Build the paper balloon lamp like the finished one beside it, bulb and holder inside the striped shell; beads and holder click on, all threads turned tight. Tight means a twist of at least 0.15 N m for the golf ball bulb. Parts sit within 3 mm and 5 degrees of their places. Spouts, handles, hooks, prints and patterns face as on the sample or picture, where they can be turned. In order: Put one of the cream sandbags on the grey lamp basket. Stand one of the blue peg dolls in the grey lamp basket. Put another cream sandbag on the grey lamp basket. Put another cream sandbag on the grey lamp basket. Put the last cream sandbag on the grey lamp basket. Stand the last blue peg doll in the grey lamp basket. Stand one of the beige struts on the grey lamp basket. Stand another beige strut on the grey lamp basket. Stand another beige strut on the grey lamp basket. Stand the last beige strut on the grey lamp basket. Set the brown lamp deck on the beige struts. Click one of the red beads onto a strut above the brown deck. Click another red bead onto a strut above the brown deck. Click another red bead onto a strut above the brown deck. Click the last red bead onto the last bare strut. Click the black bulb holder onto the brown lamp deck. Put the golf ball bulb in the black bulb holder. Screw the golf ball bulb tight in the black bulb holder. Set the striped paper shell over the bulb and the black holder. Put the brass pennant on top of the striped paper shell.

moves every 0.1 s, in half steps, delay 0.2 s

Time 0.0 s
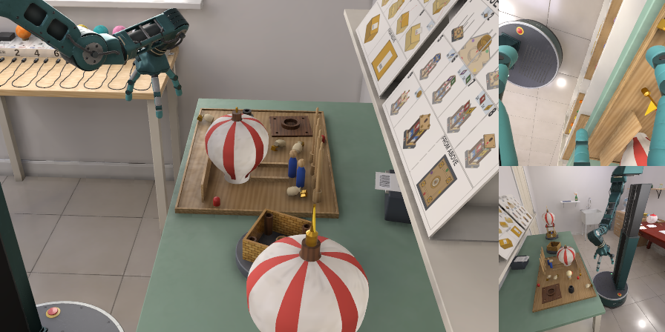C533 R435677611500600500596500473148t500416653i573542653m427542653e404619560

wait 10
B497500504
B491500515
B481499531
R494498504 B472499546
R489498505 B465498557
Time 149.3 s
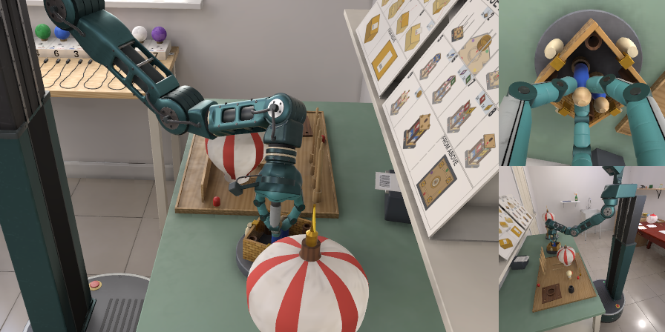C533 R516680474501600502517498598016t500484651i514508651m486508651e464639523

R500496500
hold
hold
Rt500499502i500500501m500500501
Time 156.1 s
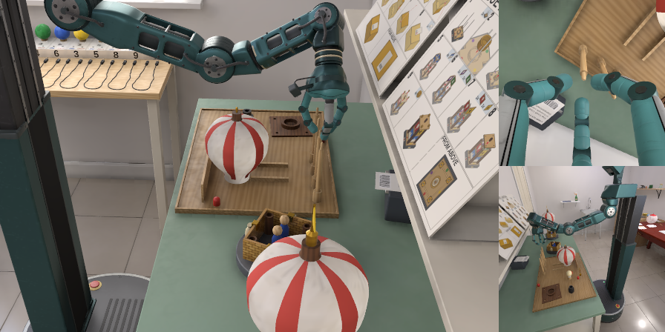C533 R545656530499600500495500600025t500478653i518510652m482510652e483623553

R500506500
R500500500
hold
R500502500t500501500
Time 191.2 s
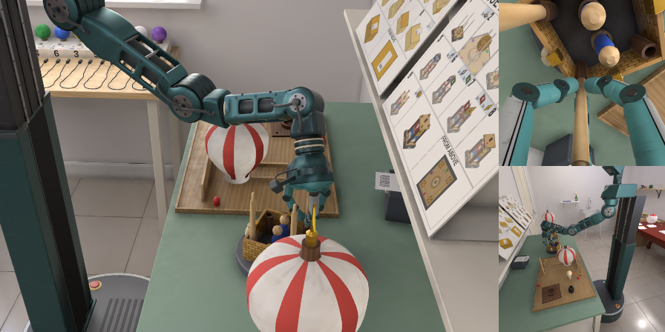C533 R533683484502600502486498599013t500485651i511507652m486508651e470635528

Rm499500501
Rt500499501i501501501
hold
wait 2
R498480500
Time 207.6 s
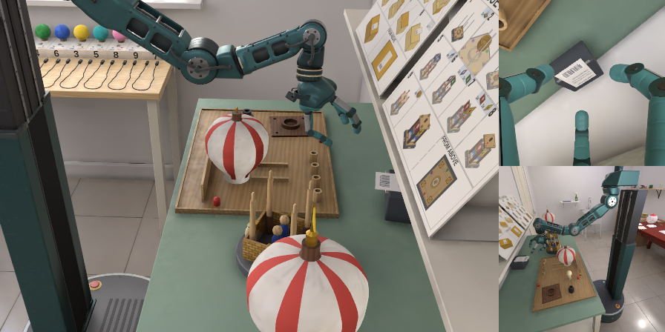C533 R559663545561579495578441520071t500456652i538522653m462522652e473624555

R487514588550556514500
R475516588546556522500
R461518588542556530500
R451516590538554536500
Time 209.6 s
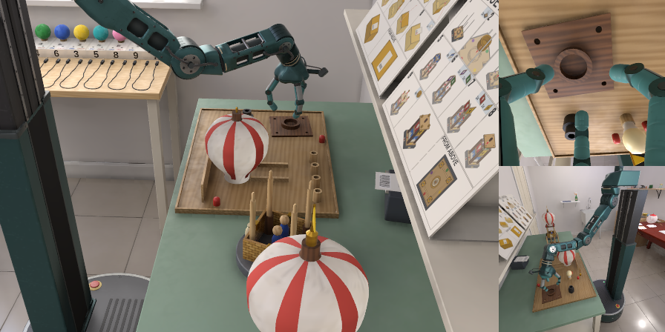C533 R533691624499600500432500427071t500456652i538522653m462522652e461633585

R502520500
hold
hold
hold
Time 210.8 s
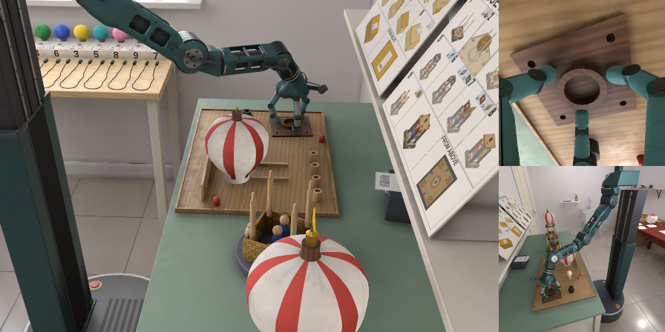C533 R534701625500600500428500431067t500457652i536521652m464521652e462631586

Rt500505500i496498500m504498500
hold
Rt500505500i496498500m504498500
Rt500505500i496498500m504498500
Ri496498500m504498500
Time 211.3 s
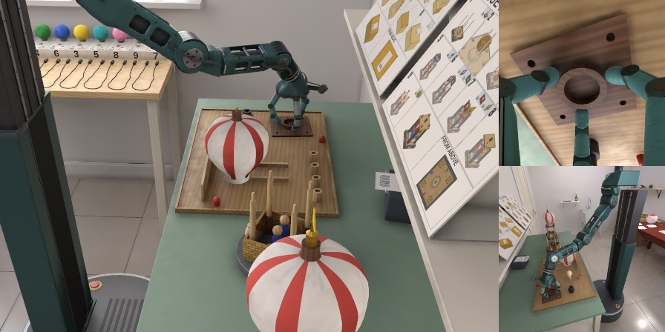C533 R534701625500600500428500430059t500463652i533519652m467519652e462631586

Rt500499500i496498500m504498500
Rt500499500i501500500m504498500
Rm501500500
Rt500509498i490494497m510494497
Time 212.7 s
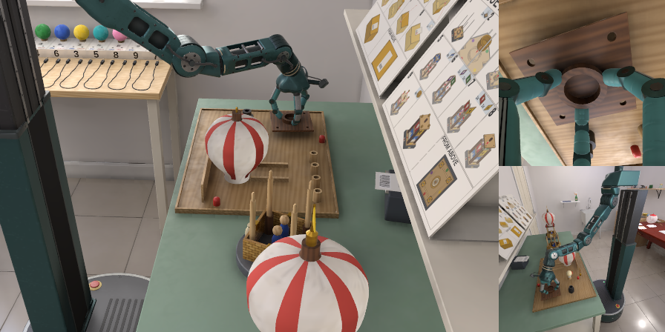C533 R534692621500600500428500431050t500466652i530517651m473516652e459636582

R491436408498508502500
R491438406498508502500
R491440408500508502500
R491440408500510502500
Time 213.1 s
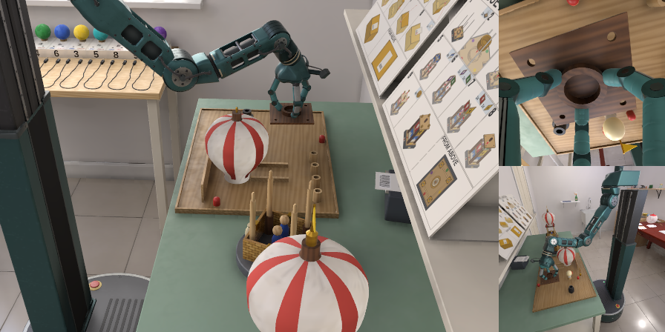C533 R532678602501600500424500435050t500466652i530517651m473516652e457640573

R491438406498510500500
R491438406500510500500
R491440406500512502500
R491440406500512502500
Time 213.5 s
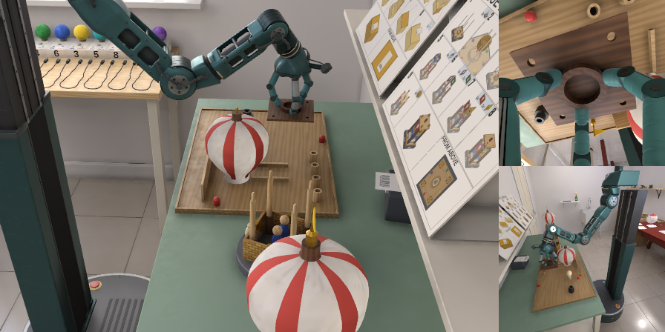C533 R530666585501600500420501440050t500466652i530517651m473516652e458640567

R491442406500510500500
R491446404498510500500
R489456400498512502500
R489466396500512502500
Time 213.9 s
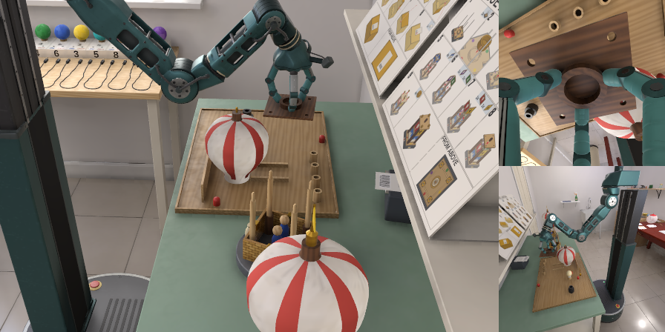C533 R527652562501600501415501448050t500466652i530517651m473516652e462637554

R489478392500512500500
R489486392500512500500
R487494392500510500500
R489498392500510500500
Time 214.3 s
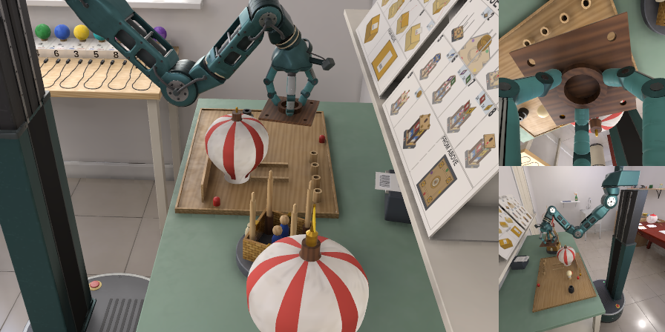C533 R525645539501600500410501456050t500466652i530517651m473516652e463633542

R489500390498510500500
R487498390498510500500
R487498390500508500500
R489500390500508500500
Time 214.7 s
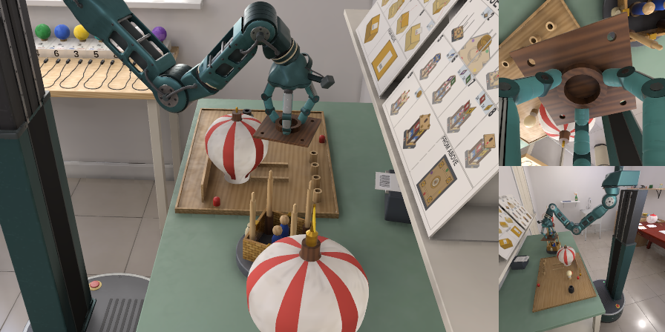C533 R523645518500600500408501462050t500466652i530517651m473516652e461631532

R489502392498508500500
R489506398498506500500
R491518416498506500500
R493530436
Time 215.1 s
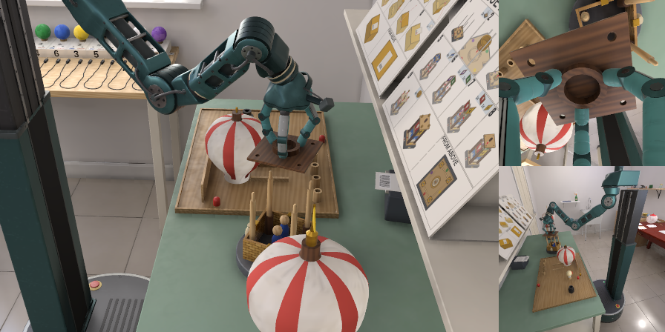C533 R520645491500600500405500468050t500466652i530517651m473516652e459624517

R496534464
R498530488
R500518500
R500506502
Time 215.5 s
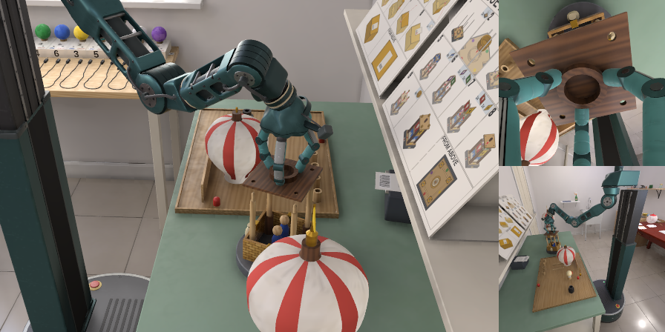C533 R518651479500600500404500470050t500466652i530517651m473516652e457623513

Ri473486488
hold
hold
R500504500i473486488m525486488
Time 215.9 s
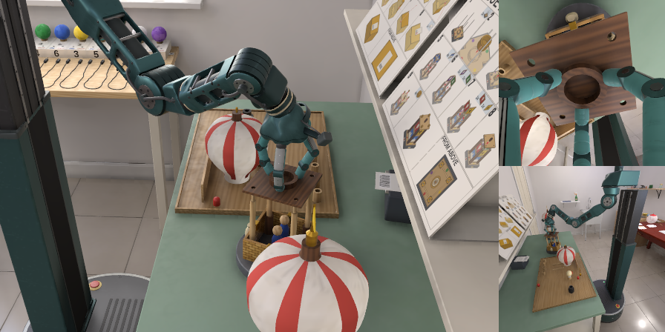C533 R518653479500600500404500470050t500466652i530517652m473516652e456623513

R500508500i473486488
R500510500i473486488
R500510500500502500500i473486488
R498510500i473486488
R498510500i473486488
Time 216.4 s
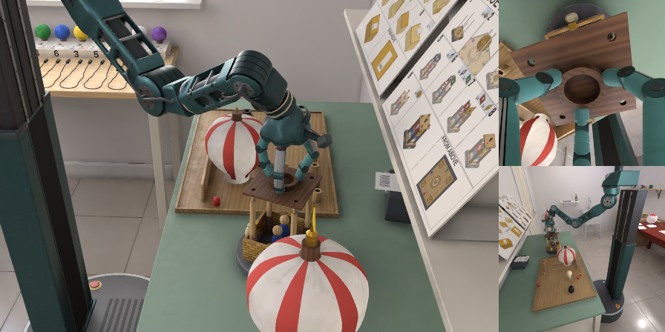C533 R518655479500600500404500471050t500466652i530517652m473516652e456624514

R500510500i473486488
R500510502i473486488
R500510502i473486488
R500510500i473486488
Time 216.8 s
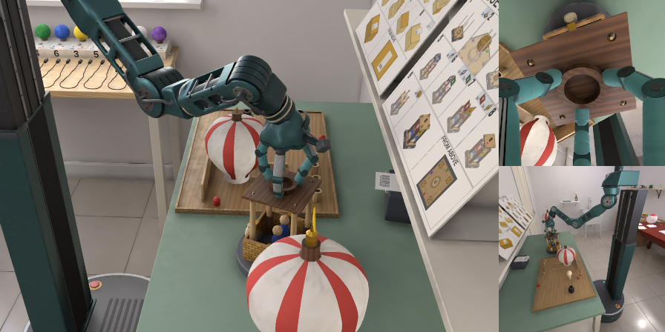C533 R518657479500600500404500471050t500466652i530517652m473516652e455625514

R500510500i473486488
R500510500i473486488
Ri473486488
R500500500i473486488m525486488
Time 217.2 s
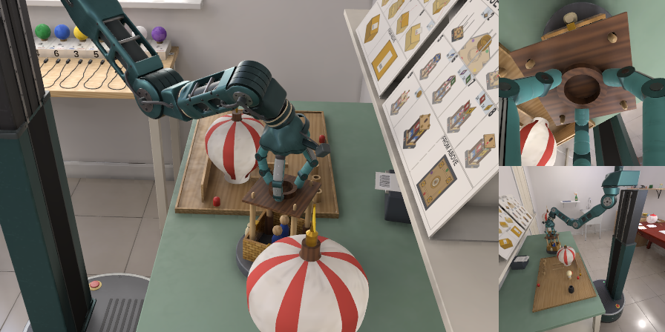C533 R518660479500600500404500471050t500466652i530517652m473516652e455626515

Ri473486488m525486488
Ri473486488
Ri473486488
Ri473486488
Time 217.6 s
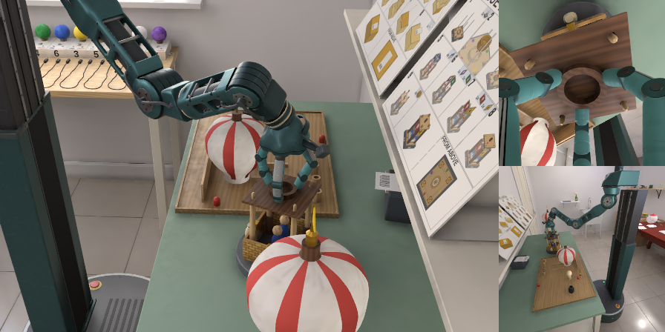C533 R518660479500600500404500471050t500466652i530517652m473516651e455626515

Ri473486488
Rt500516495i479490492m520489492
Rt500506499i492496498m507496498
Rt500499500i501500500m499500500
Rt500499500
Rt500498500i501501500m499501500
Rt500498500i502501500m498501500
Rt500495500i505503500m494504500
Rt500494500i506503500m492505500
Rt500496500i506504500m491505500
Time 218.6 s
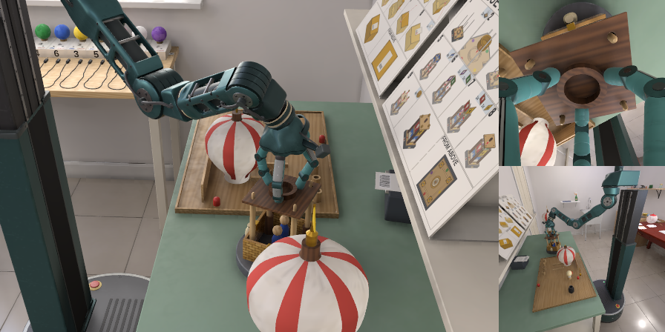C533 R518659479500600500404500471057t500462652i533519652m470518652e455626515

Ri505503501m493504501
Rm495503501
hold
hold
R500486500
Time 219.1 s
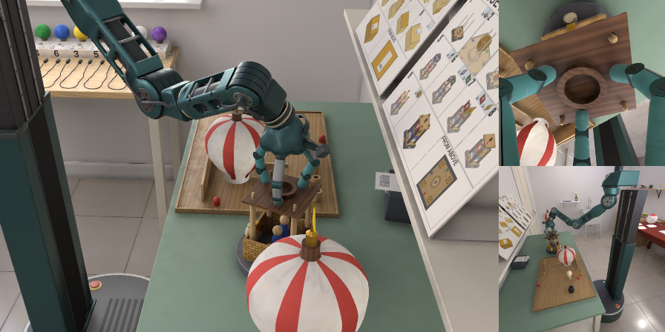C533 R518659479500600500404500471071t500458652i539522653m461522652e455626515

R498466502t500502500i499499500m500500501
R488450516502504498500t500508500i493496500m508496500
R474446534502508500500t500512500i489494500m510494500
R455466558502512502500t500512500i489494499m511494499
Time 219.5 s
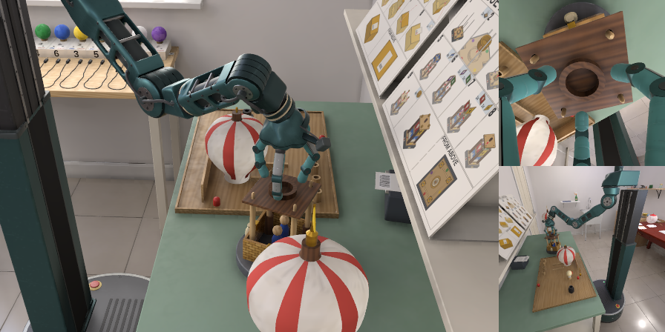C533 R518654479500600500404500472071t500459652i539523653m460523653e456625514

R441488573504516502500t500512500i489494499m511494499
R437508579504520502500t500505500i489494500m511494500
R437520579506522502500t500505500m509495500
R443542571506524504500i496498500m504498500
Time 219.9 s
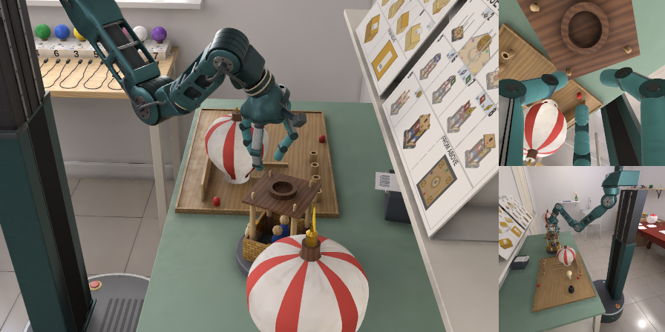C533 R506649494501600502401501484039t500475652i525514652m475515652e450635522

R449560563506526504500i497499499m502499499
R455574558506526504500t500509497i489494495m510494495
R459580554504524504500t500503499i496498499m504498499
R461582552504524504500t500508497i490494496m510494496
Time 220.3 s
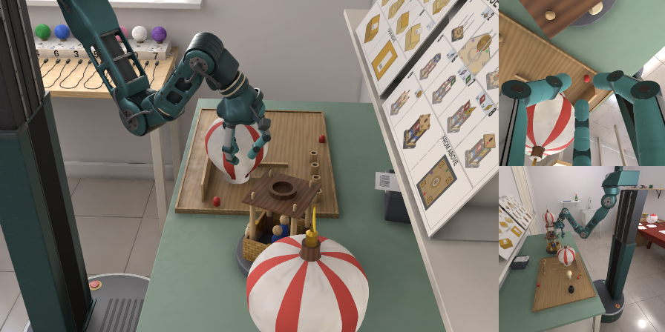C533 R494661509499600506400499503027t500478652i519511651m481511651e438648534

R462582548504522504500t500495502i505503503m496502503
R464582544504520502500
R468580540502518502500i507504503
R476572532502512502500m497502501
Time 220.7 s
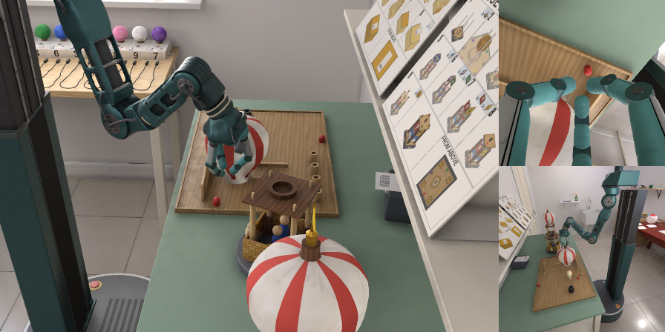C533 R486679519498600509402496519023t500479652i517510652m483510651e423657547

R484562520502508502500
R492548510
R496534504500502500500
R498518502
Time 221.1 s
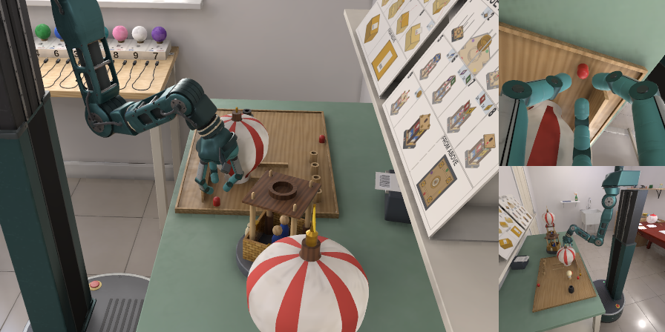C533 R482692524497599510404495526029t500477653i520511653m481511652e414659554

hold
hold
hold
R500514502t500503499i497498499m503498499
R500530502t500506498i492495497m508496497
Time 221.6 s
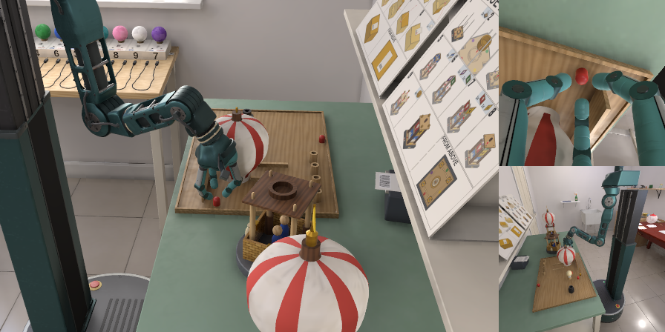C533 R482695525497599510404495526029t500477653i520511653m480511652e413660554

R500532504t500503499i497498499m503498499
R500526502t500499501i501501501m499501501
R498516502
hold
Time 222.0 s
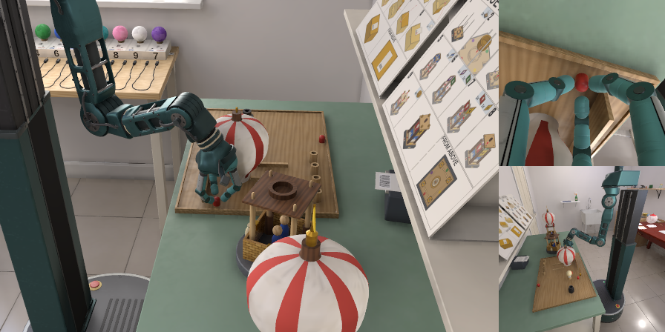C533 R482700525497599510404495526019t500481651i515509651m485509651e411660555

hold
Rt500503500i497499500m502499500
Rt500505500i495497500m504498500
Rt500506500m504497500
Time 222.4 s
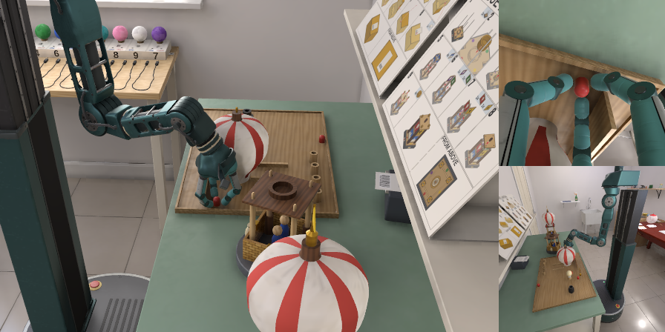C533 R482702525498599510404495526025t500479653i518510653m482510652e410660556

Rt500505500i495497500m504497500
Rt500505500i495497500m505497500
Rt500502499i497498499m503499499
Rt500506496i492496495m508496495
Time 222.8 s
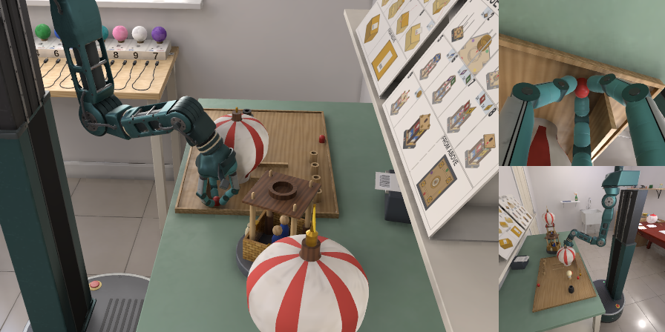C533 R482702525498599510404495526015t500485653i513508653m486508653e410660556

Rt500510494i487493492m512493492
Rt500511494i486492491m514492492
Rm513493493
hold
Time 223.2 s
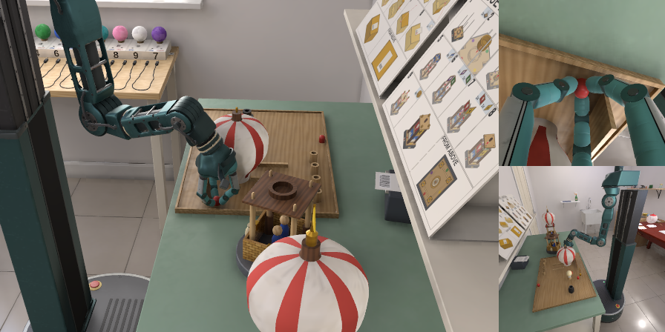C533 R482702525497599510404495526012t500485652i512507652m487507652e410660556

hold
R502480498i488493493
R504458494498500498500
R510436482494502486500
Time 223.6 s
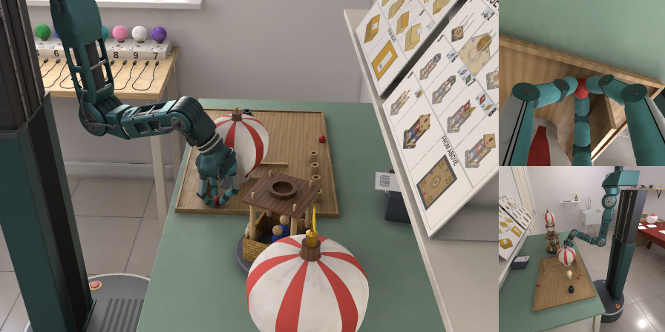C533 R482700525497599510404495526012t500486652i512507652m487507652e411660555

R518418472488504476500
R524408460484504470500
R528408452482504468500
R533410448482506468500
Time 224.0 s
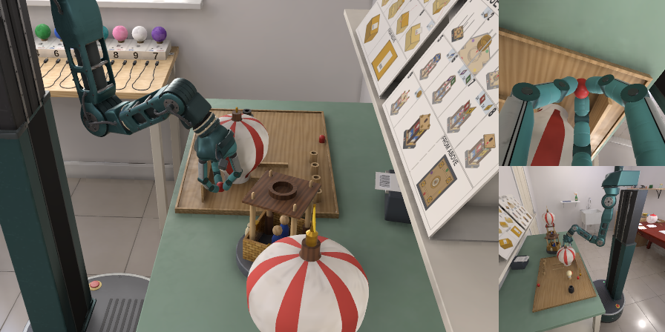C533 R485686521510599504404509528012t500486652i512507652m487507652e412660555

R535410448482506472500
R535410448484504476500
R535410448486504480500
R537412446488506482500
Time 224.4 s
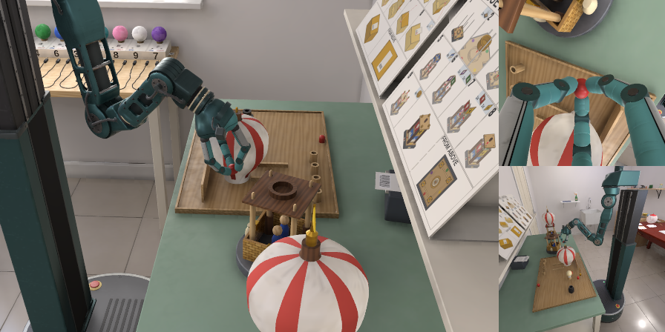C533 R494663508534593489411536528012t500486652i512507652m487507652e418658549

R539418440490506486500
R547430432492506492500
R553442425498506500500
R559468415508504516500
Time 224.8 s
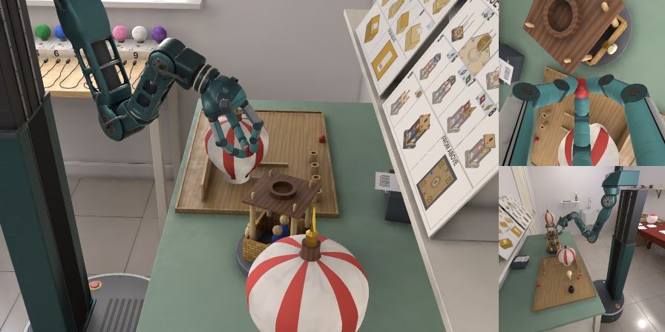C533 R503645494543588480417547529012t500486652i512507652m487507652e430653538

R563488411518502530500
R557502421524502536500
R549508430526502536500
R541514442524500534500
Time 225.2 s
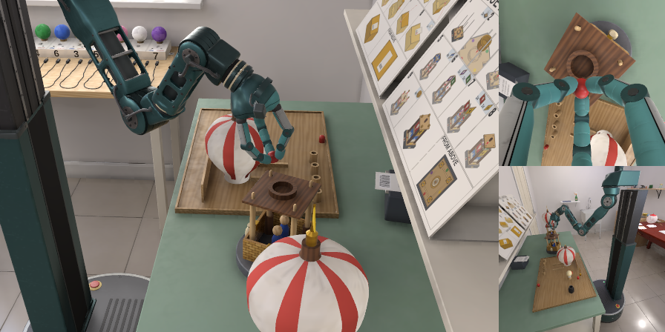C533 R515642476525596491410527535012t500486652i512507652m487507652e448636520

R532520454522500528500i488492492m512492493
R526530464516500522500
R522540470510500514500i488492492m511492493
R514544480506500508500i488492493m511492493
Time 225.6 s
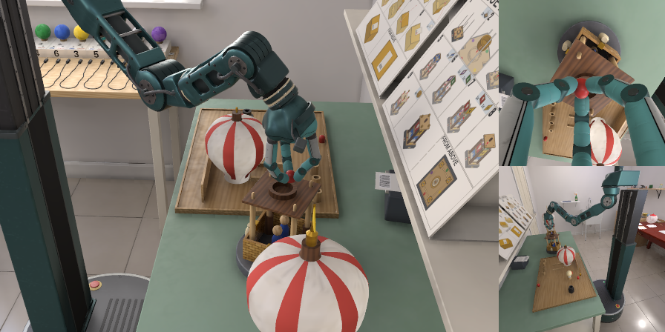C533 R521645467505600506407502538012t500486652i512507652m487507652e458619511

R506540492i488492493m511492493
R502528500i488492493m511492493
R500514502i488492493m511492494
Ri488492493m511492494
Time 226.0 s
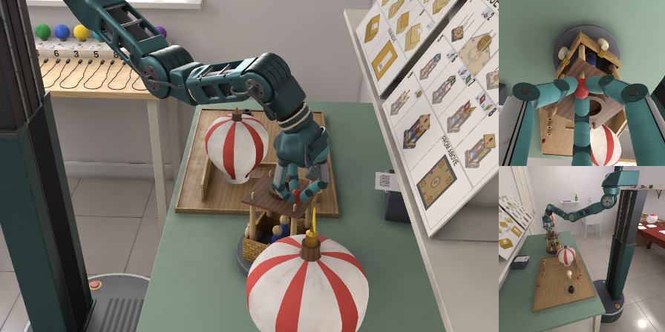C533 R524654463499599510407495537012t500486652i512507652m487507652e461611508

Ri488492493m511492494
Ri488491493m511492493
R500502500i488491493m511492493
R500506500i488491493m511492493
